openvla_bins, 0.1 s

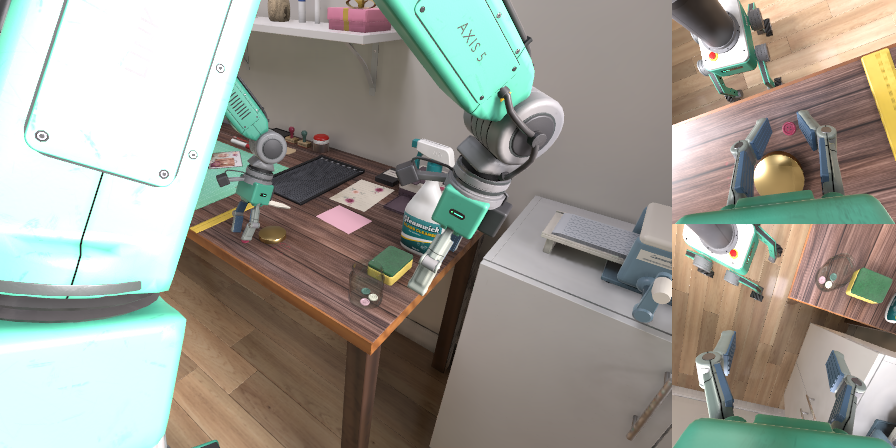R 136 57 530, -21 76 61, 56 -42 72, 101. L -228 19 929, -33 92 22, -68 -39 62, 35. Base. Camera 540, 3 -85 -52

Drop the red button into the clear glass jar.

128 128 128 128 128 128 222 128 130 130 128 128 128 76 128 128 128
